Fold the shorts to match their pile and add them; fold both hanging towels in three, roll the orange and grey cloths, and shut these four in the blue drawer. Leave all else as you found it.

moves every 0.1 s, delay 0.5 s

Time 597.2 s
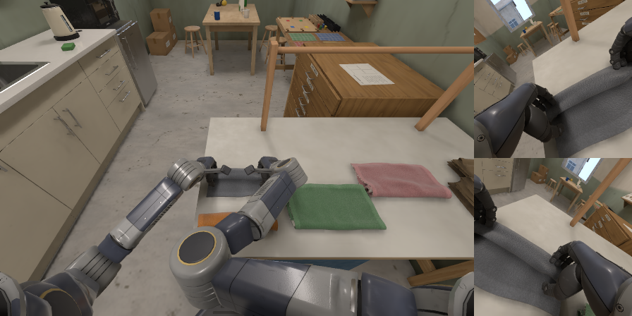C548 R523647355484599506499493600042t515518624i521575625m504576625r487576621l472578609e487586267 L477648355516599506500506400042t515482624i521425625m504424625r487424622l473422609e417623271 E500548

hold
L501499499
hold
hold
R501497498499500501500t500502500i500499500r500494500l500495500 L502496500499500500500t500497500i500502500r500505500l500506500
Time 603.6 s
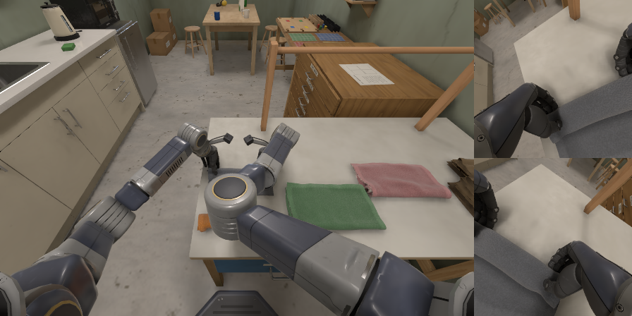C548 R524650366485594470500530595023t515524624i521563625m504563624r488564621l472564609e498579290 L478650368515594470500470405019t515472625i521436625m504438625r487437621l473436609e424607296 E500548

R501503499494500501500t500504500i500494500m500496501r500496500l500495500 L500503498494500500500t500498499i500506499m500504500r500504500l500505500
R501503499494500500500t500503499i500494500m500496501r500496500l500495500 L501504497494500500500i500507499m500505500r500504500l500505500
R500503498494500500500i500493499m500496500r500496500l500495500 L501503498494499500500i500507499m500505500r500505500l500505500
Ri500493498m500495500r500496500l500496500 Lr500505500l500505500
Rt500507499i500497499m500499500r500494500 L500502497498500500500i500505498m500504500r500505500l500503500
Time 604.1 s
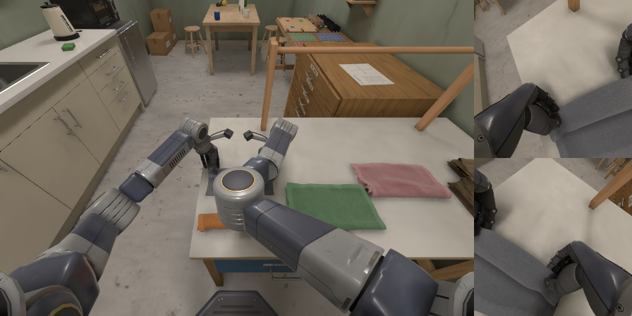C548 R523651366485590460499540592013t515528625i521556626m504555625r488558621l473556609e502578294 L478651368516591461500460408009t515468625i521444626m504444625r487443621l473444609e427604299 E500548

R501502497t502524493i499490496m500497498r500494500 Lt501488497i499505498m500501499r500505500
Rt505540484i498482491m500493495 L501502497t503470490i498513494m500505497
Rt507549475i497476487m501489493 Lt506456479i497521489m500509494
Rt507545476m501489494 Lt507453475i497524488m501511494
Rt507545476i497476487m502488494 Li498524487
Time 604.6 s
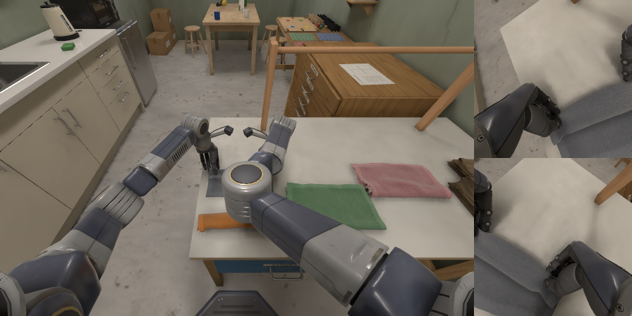C548 R523651366484587454499547588009t514525625i521550625m504549625r488551621l472550609e505578296 L478651368516587454501453412006t514472625i521450626m504450625r487450621l472451609e429602301 E500548

Li497525487m502512494
Rm500487493 Lt506455475
Rt506545475 Lm498513493
Ri496475486 Lt507454475i496525486m501514493
Rm498487493
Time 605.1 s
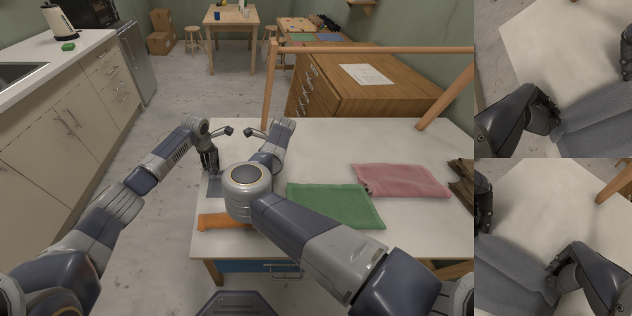C548 R523651366484587454499547588002t515533624i521549625m505550625r488547621l472549609e505578297 L479651368516587454501453412001t515467625i521451625m507449625r487453622l472451609e429602301 E500548

R501499499502500500500 L499499499502500500500
R502496499504500500500 L499496499505500500500t507453474i496525486
R502493500506500500500m499486493 L499493500507500500500m502515492
R501491500508500500500t506545475 L498490501508500500500
R501490501509501500500t505541480i496478489m499487494 L498490501508500500500t506459479i496523488m502514493
R502490501509500500500t504534485i497482491m499490495 L499490501509500500500t504466485i497519491m502511494
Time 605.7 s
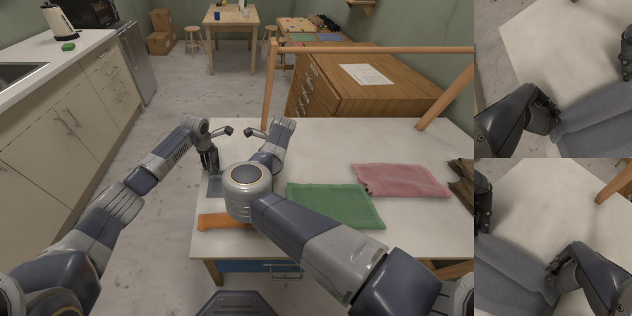C548 R523651366484587454499547588001t515533624i522549625m506550625r488547621l472549609e504578296 L479651368516587454500453412001t514467625i522451625m504450625r487453622l472451609e429602301 E500548

R502490502509500500500t502526490i498486493m498492496 L500490501510500500500t503473490i498515493m502509495
R502491502510500500500t502525491i497487494m497492496 L500491501510500501500t503475491i498514494m501509496
R502493502512500500500 L499493502511500501500
R502494502513500500500t504529489i502484493m501491496e491501489 L499494502512500500500t503473490i501516493
R502494503513500500500t505533486i502481492m502490495e492501490 L499494502513500500500t504468487i502518492m501511494
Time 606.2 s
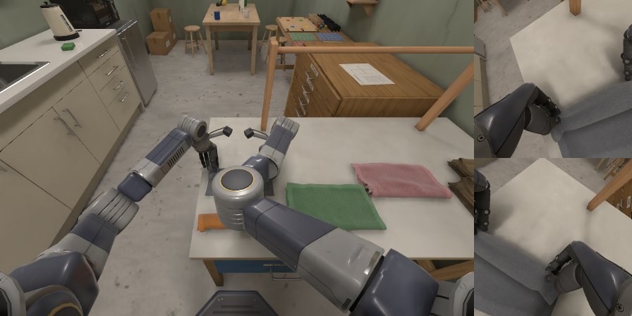C548 R524647367484593467500533594001t516533625i522549625m507550626r488547621l472549609e499577291 L478647369516593468500467405001t515466625i522450625m504449626r487453622l472451609e424605297 E500548

R502494503513500500500t506537483i501479490m502488494 L500494502514500500500t505464484i502521490m501512493
R501495503514500500500t506541479i499476488m502487493 L500495502515500500500t506461481i501524489m501514493
R501496502515500500500 L501495501515500500500t504467485i499521490m501512493e494510485
R501498500515500500500t503534485i497481491m500489494 L501497499514500500500t502475490i499517493m502509495
R500499498515501500500t502526490i498485494m502492496 L500498498514500500500t501476491i498516494
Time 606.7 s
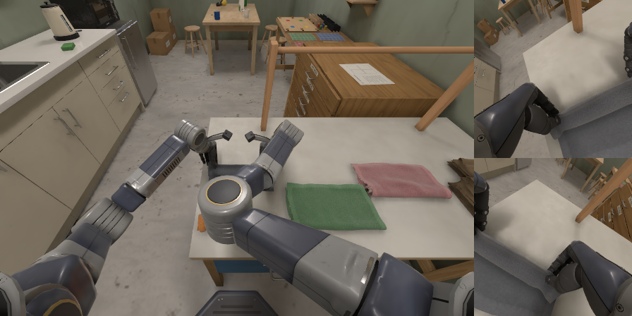C548 R524643369484598486499514599002t514533625i518550625m503550626r488547621l472549609e494577285 L478643371516598486500486401001t514466625i517449625m504449627r487453622l472451609e421610292 E500548

R500499497514501500500t502525491i498486494 L500499496515500501500
R501500495514500500500 L501500495515500501500
R501500494515500500500e501526477 L501500494515500500500
R501500494515500501500t503529488i499484493m502490495e504528476 L501500493515500500500
R501500494514500501500t503525491i500486494m502492496e507530475 L500500492514500500500
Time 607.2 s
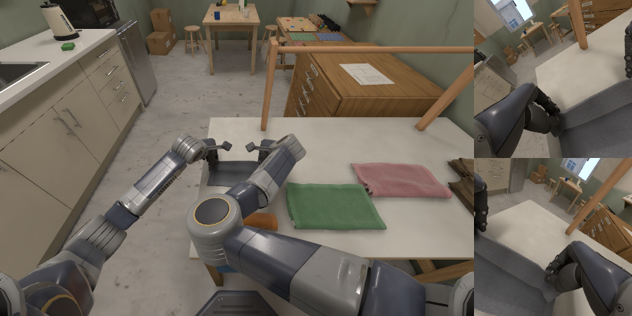C548 R524641372484598515500484599001t515534625i521550625m502549626r488547621l472549609e490584276 L478641373516598515500515401001t516465625i520448626m504449627r487453622l472451609e418616282 E500548

R501501493514500500500t502526491m501491496e511531474 L500501492514500500500
R501501493514500500500t501525491e514532471 L501501491514500500500
R501501492514500501500e518533470 L501501490514500500500
R500502490513500501500e522533469 L500502489513500500500
R500503489513500500500e526532467 L500503488512500501500
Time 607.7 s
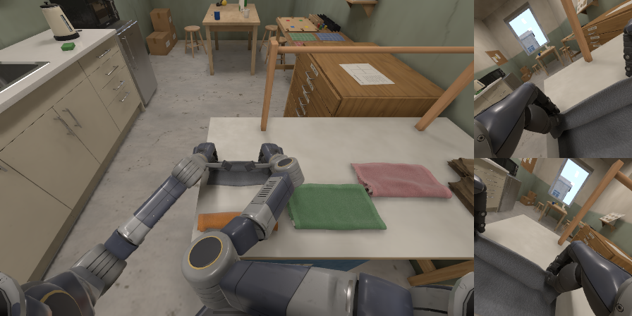C548 R524641371484591538500461592001t516534625i522549625m504550626r488547621l472549609e491599263 L478641371515591539500540408001t516465625i520449626m503450627r487453622l472451609e421626267 E500548

R500503489511500500500 L500504487511500501500
R501503490509500501500 L501503488509500500500
R501502491506500501500 L502502490506500500500
R501502492503500500500 L501502491503500500500
R500502493502500500500 L499502492502500500500
